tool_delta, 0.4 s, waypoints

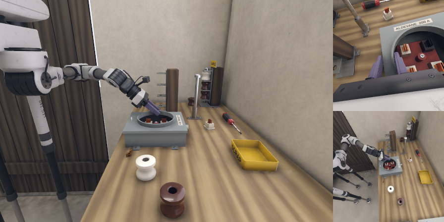R -42 253 717, 74 67 3, 4 0 -100, 31. Base. Camera 330, 0 33 94, 100 -1 0

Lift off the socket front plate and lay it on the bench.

R508500493500500500469 B500500500
